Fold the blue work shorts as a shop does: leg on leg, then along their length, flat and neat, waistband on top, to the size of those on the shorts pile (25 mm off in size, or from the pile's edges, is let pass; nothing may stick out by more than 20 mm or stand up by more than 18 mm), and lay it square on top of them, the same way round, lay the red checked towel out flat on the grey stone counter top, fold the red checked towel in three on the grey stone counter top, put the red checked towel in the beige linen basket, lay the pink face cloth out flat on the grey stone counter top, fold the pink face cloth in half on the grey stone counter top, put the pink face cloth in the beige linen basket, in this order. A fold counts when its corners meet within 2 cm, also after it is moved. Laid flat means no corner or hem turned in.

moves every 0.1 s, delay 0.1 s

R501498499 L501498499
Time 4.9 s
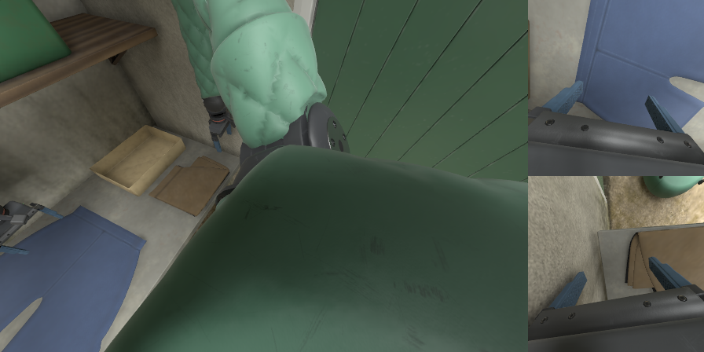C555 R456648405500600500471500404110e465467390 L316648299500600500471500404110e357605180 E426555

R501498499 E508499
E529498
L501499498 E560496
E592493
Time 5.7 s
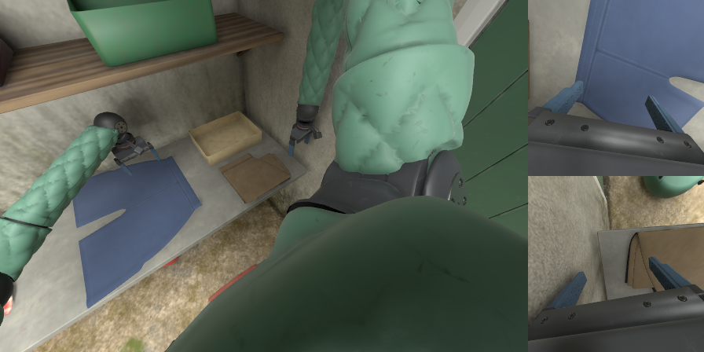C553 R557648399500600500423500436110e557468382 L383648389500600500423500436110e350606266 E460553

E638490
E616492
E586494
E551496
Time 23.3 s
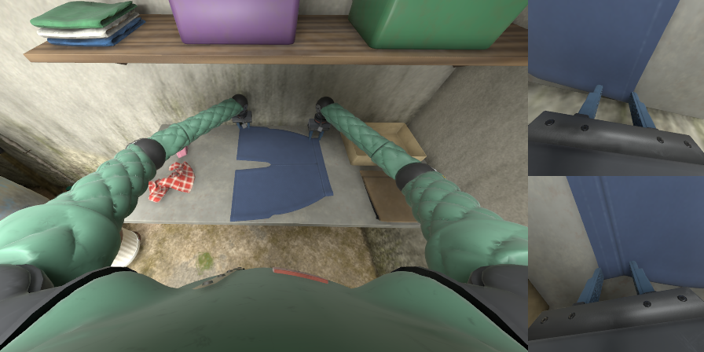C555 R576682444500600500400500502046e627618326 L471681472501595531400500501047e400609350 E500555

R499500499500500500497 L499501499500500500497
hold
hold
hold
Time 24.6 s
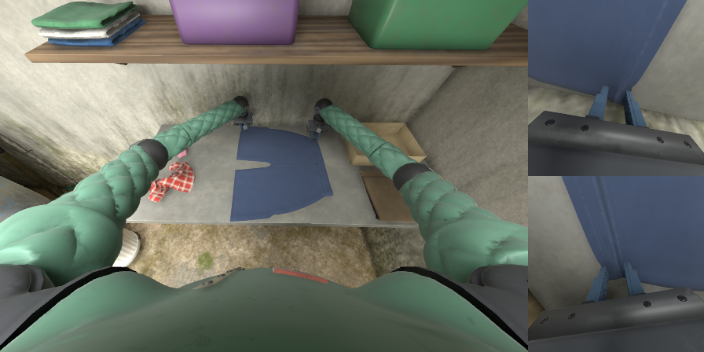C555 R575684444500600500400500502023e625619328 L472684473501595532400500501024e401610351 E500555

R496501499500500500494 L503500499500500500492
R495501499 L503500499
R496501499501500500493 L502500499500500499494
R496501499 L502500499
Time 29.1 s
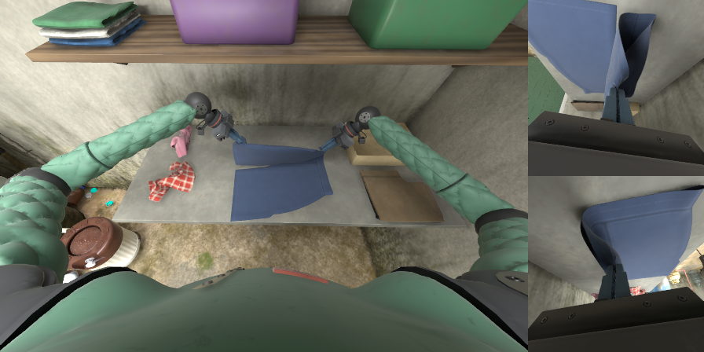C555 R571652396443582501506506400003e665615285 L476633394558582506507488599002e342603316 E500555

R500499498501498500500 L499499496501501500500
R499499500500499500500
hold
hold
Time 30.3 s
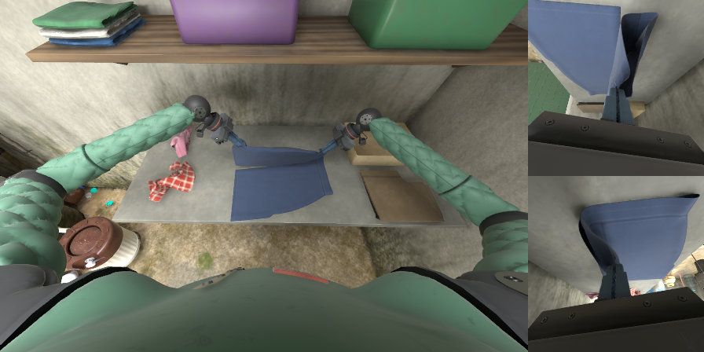C555 R571652394443582501511509401003e666614283 L476633390557582506512485598002e341603314 E500555

hold
hold
hold
R499499495502497500500 L499500492501503501500
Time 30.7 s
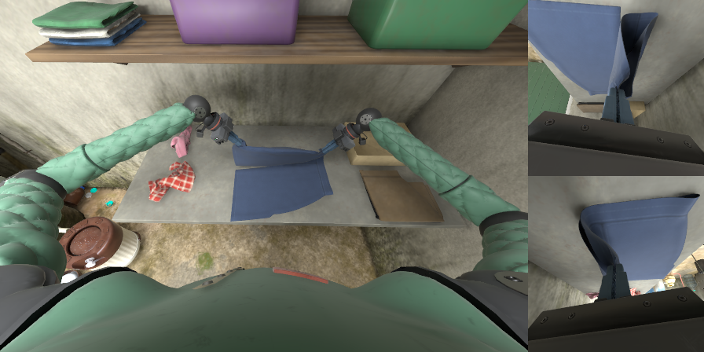C555 R571652394443582501511509401003e666614283 L476633390557582506512485598002e341603314 E500555

R499500490504495501500 L499501483503507501500
R499500483506492500500 L499502473505510500500
R499501478507489500500e506496492 L499503467506511500500
R500502477508488500500 L499505463507512501500
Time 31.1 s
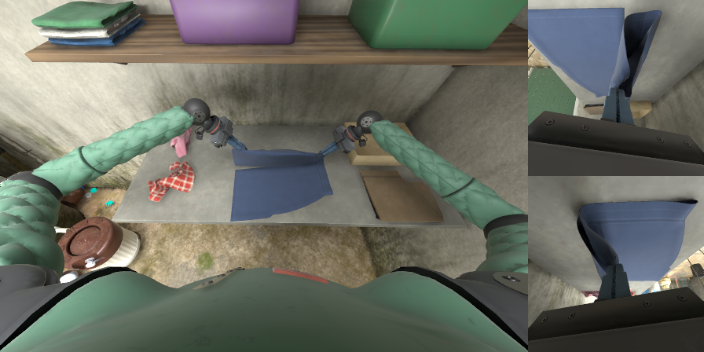C555 R571653390443582501518514403003e667614280 L475634383557582504521481596002e339602311 E500555

R500503478509488500500 L499507464507513501500
R500505478509487500500 L500509465508513501500
R500506479509487500500 L499511465508513500500
R500506480508487500500 L499512467507513500500
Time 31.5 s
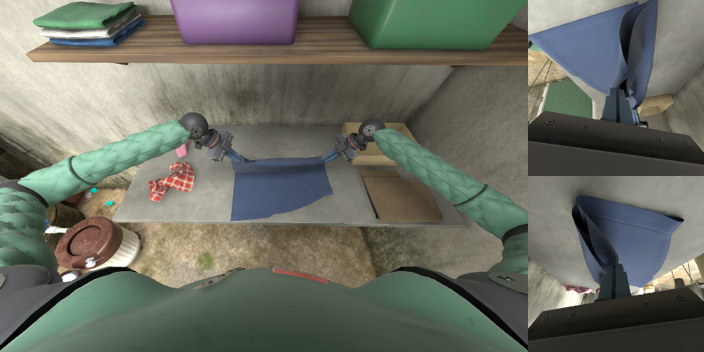C555 R571655382443582501534525409003e672611274 L475637370557582503536472589002e334602305 E500555

R500507479509487500500 L499513467507514501500
R499508480509487500500 L499515468508514501500
R500508481509488499500 L499515470508513500500e494500489
R500509482509487500500 L499517470508513500500e494500489
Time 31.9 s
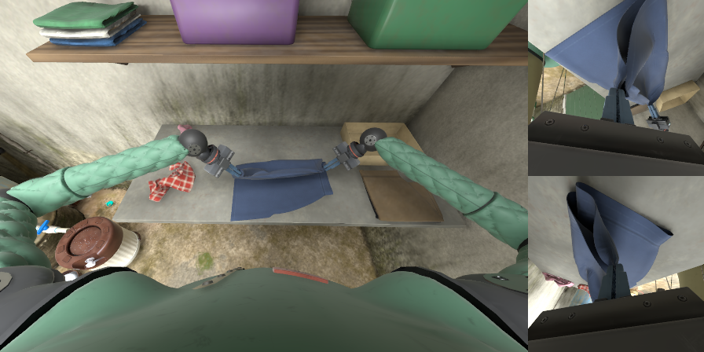C555 R571658373442582501550536422003e675609268 L475643356557582501553463576002e330603299 E500555

R500510483509487500500 L499518473508513500500
R500511484509487500500 L499520475509513500500
R500511485509487500500 L499520477508513500500
R500511487509487500500 L499520478508513500500
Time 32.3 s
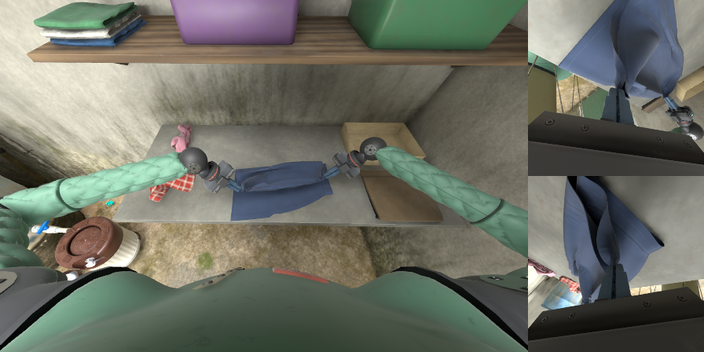C555 R571663366443582501564546439003e677607263 L475652344557582500566454559002e328603293 E500555

R500512488509487499500 L499522480509513501500
R500513489509487499500 L499522483509513501500
R500513490509487500500 L499523484508513500500
R500514491509487500500 L499524487508513500500
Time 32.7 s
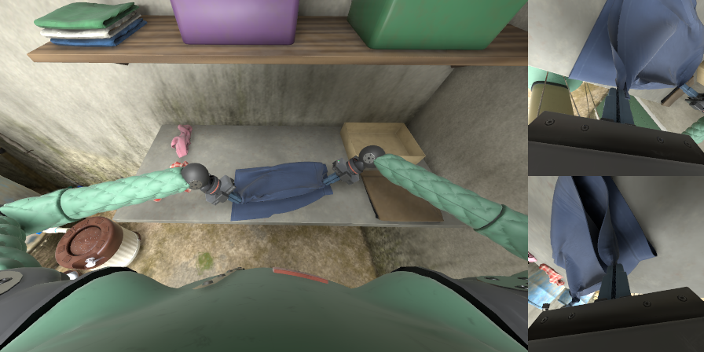C555 R571670360443582501576553462003e678607260 L475663335557582499577447535002e327605290 E500555

R500514493509487500500 L499524490509513500500
R499514495509487500500 L499524491509513500500
R500513496509488500500 L499524493509512500500
R500510497507491500500 L499519496507510500500
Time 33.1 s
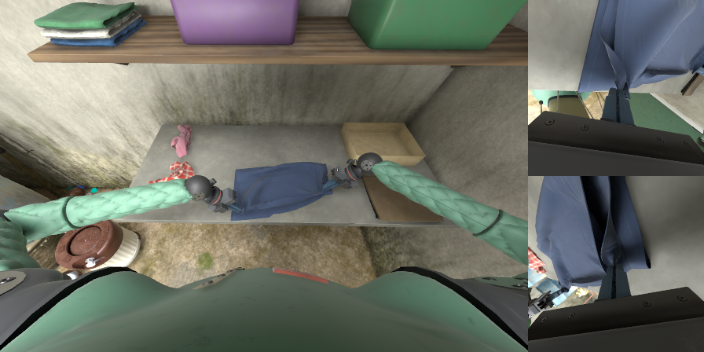C555 R571677358443582500581557485003e677609258 L475674330557582499582444512002e327608287 E500555

R500507498505493500500 L500513498505507500500
R499503499503496500500 L500506499503504500500
hold
L499499499
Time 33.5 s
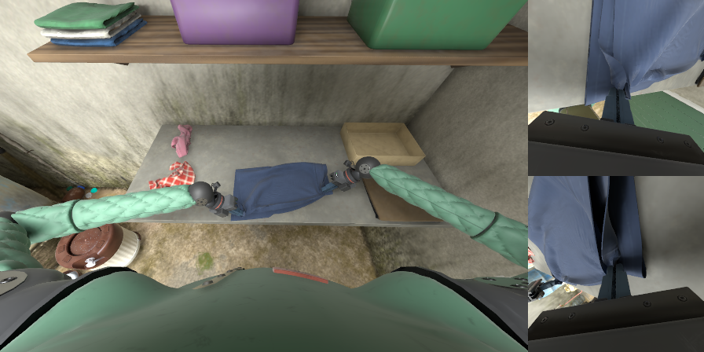C555 R571680357442582501582558498003e677610258 L475680329557582499582443498002e328609287 E500555

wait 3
R499499500 L499499500
R499500501 L500500500
L500500500
hold
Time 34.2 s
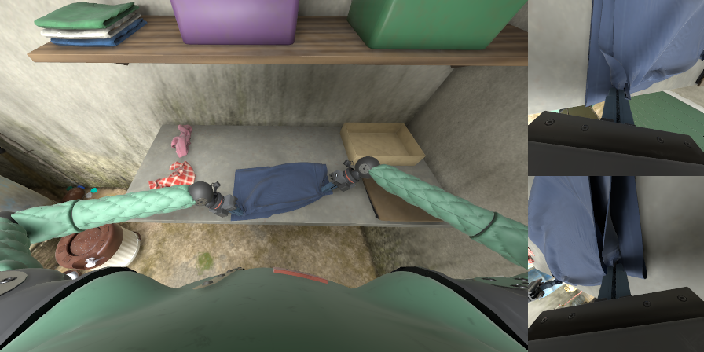C554 R571680358442582501582558498003e676610258 L475680330557582499582443498002e328609287 E500555

hold
hold
R500498499500500500510 L498498499500500500510
R501497499500500500513 L497497499500500500514
R502496499 L497496499
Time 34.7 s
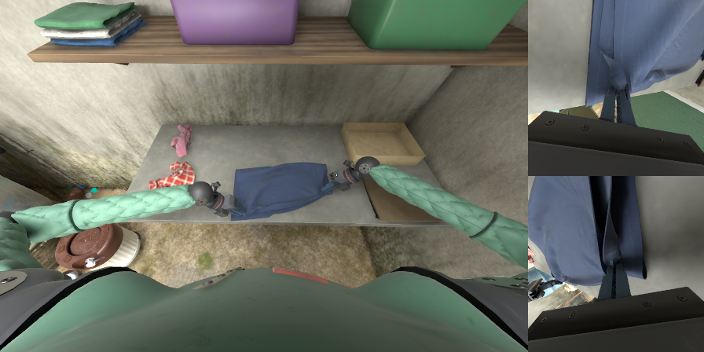C555 R571680358442582501582558498003e676610258 L475680330557582499582443498005e328609287 E500555

R502495499501500499506 L498495499500500500506
R502495499 L498496499
R502496499 L497497499
R504497499 L495498499
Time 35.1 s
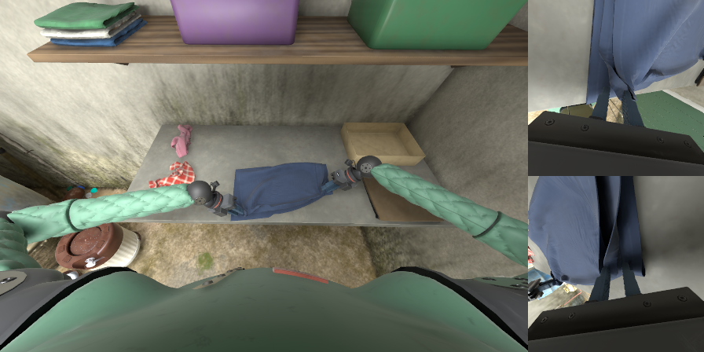C555 R572679357443582501582557499022e677609257 L474679330557582499582443498022e327608287 E500555

R506498499 L493498499
R510498499 L489498499
R513497499 L486498499
R516496499 L482497499
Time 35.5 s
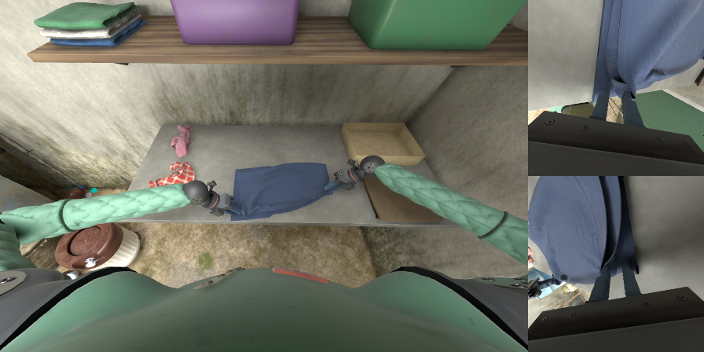C555 R576679357443582501582557499022e678607256 L470679330557582499582443498022e325606285 E500555

R518495499 L480496499
R519492499 L479493499
R518488499500500500504 L479490499500500500504
R512487499499502498500 L485489501500500502500
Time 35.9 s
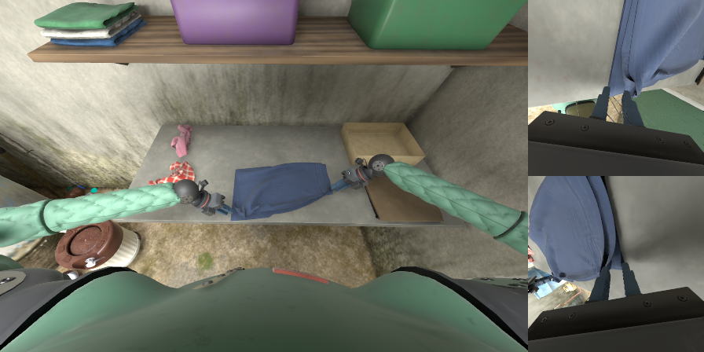C555 R584676357443582501582557499022e682601254 L461676330557582499582443498022e320599281 E500555

R505488499497506496512 L494489504500500504510
R502486499496509494500 L497486507500500506500
R502483499495511492507 L496482510500500508508
R502481499494512491500 L495481510500500509500
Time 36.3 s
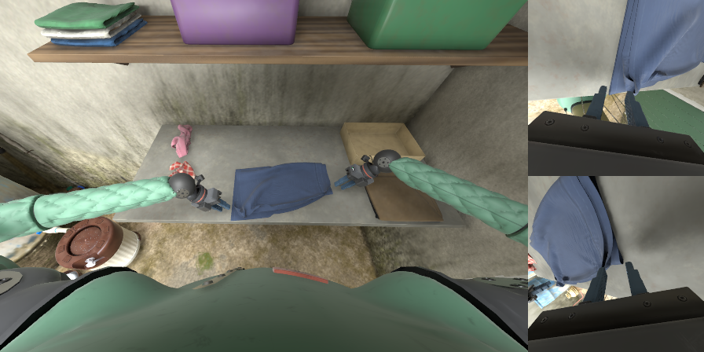C554 R587671357449586503585551487041e684596254 L458671333551586499586449498041e319595282 E500555

R501480499494513491508 L495480509500500509508
R501480499495512491500 L495480509500500509500
R502480499495512491507 L496480510500500509507
R502480499494512491500 L496481510500500509500
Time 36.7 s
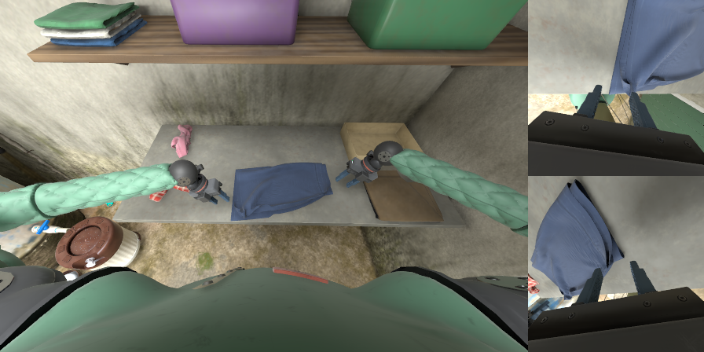C555 R588663357461592503587537467056e685592256 L456663337539592499592461498056e320594288 E500555

R502480499494512491504 L495481509500500509504
R501485499496510493500 L496485507500500507500
R501489498497507495500 L497488505500500505500
R500493498498503497500 L498493502500500503500
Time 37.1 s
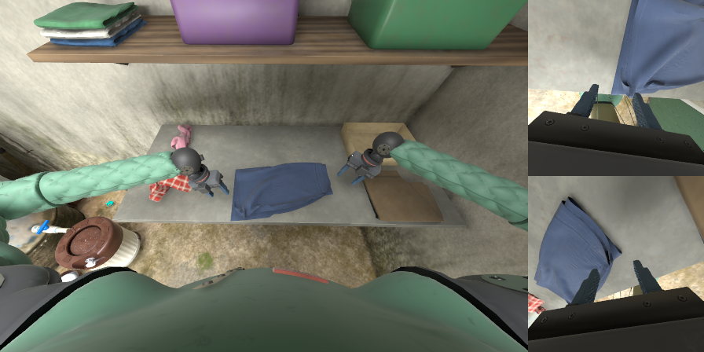C555 R589656357473596502583524450060e684592259 L455656341528596499596472498060e323593294 E500555

hold
hold
hold
R498500499502500501500 L500501496501497498500
R497502498503500503496 L500504493502494495496
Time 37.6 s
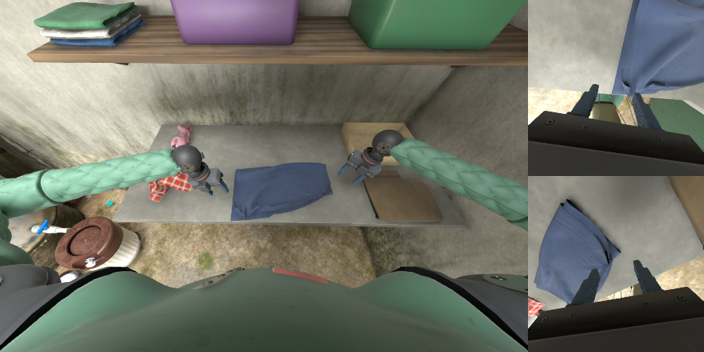C555 R589655357475597501583522449060e684592260 L455655342526597499597474498060e324592296 E500555

R497504496504500504500 L499506489503491493500
R496505496506500505494 L499508487503488491494
R496505496507501506500 L501508486503487490500
R496505496507501507497 L502508487504487490497
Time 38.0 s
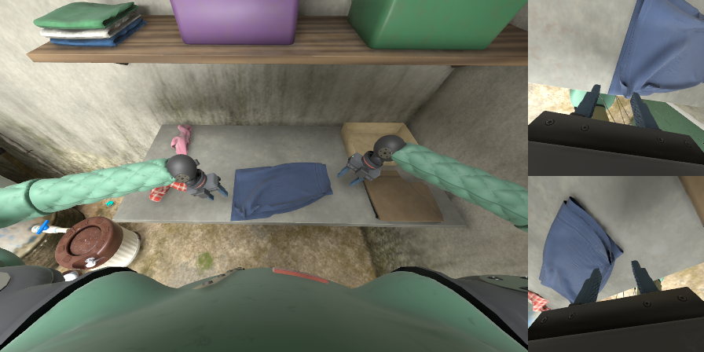C555 R587657356469595507582530451054e685590256 L455658338535593506593465510054e320592287 E500555

R495506496506500507500 L502509487504487490500
R495506497506500506500 L503508488503487489500
R496505497507500506500 L503508489503487489500
R496505496507500506495 L503508488504487490495
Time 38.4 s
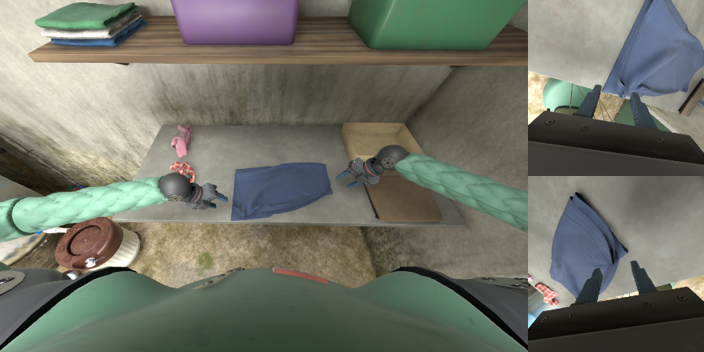C554 R586660355460590516578542453051e687586252 L456661333546587519583450526051e316592277 E500555

R496505496506500506500 L503507488504487490500
R495506496506500506500 L504507489503487490497
R495506496507500507500 L505508490504488490500
R495507496507500508494 L506509489506489490497
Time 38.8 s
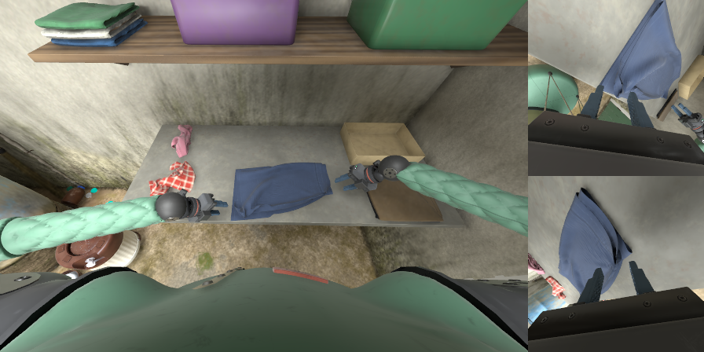C554 R584663354452584525573554458046e689583248 L458665329554578533568437538043e314594267 E500555

R494508495506499510500 L508510488508489490500e504518478
R493509494505498511497 L511510487510490490497e507521480
R494509495506498511500 L515510488510490490500e510528480
R494509495506498511497 L517510489510490490497e514534478
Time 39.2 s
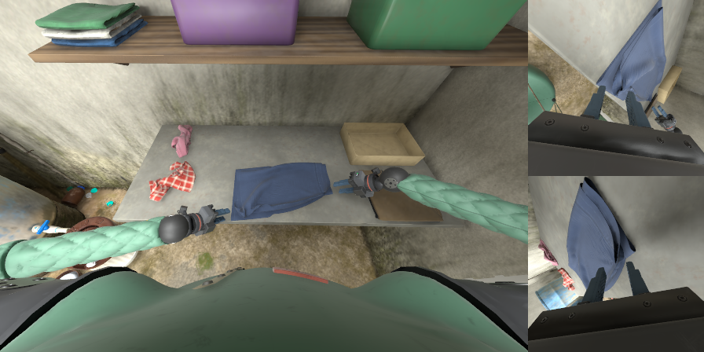C554 R582666353442575531566566464037e689582244 L461669325558566547553425541037e315601257 E500555

R494509495505498511500 L519509490510491490500e517537475
R494509495505499511500 L519508490510491490500e521540469
R494507495505499509500 L517506492508492491500
R496505496504499507500 L512504494506494494500
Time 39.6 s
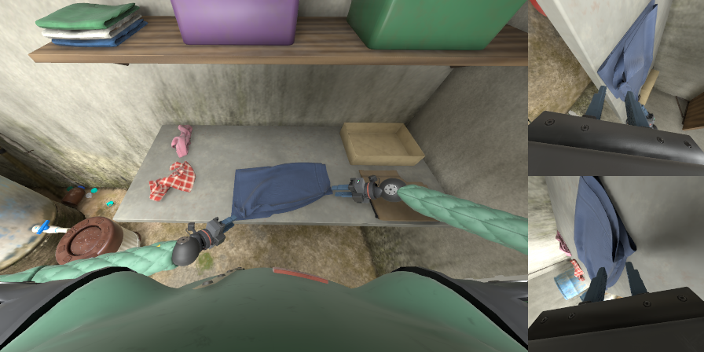C554 R579672351428560535554580473034e688586241 L470674320559547566532412535034e322617245 E500555

hold
R498500499501500501497 L501500499501499499497
R499498500500500500497 L499500500501500500497
hold
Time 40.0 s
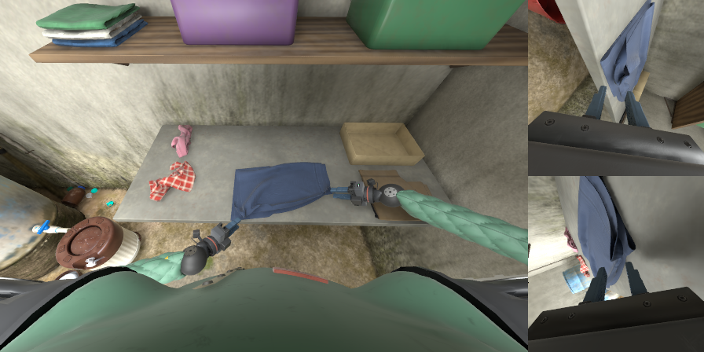C554 R578673351424554537549584476034e687590238 L473676319558541571525409532034e326624239 E500555

R499498499 L499498499500500500500
L499498499
hold
hold
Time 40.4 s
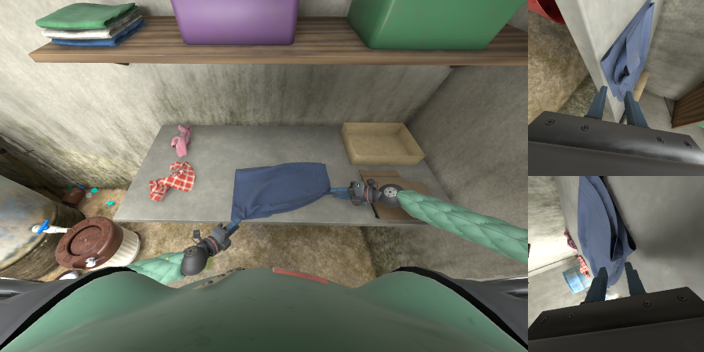C554 R578673350424554537549584476031e687590238 L473676318558540571526409531031e326624238 E500555

R499499502500500499500 L500499502
R498499505499500498503 L501500505500500500503
R496499507499500496500 L502500509
R495500508498500495504 L503500510500500500504
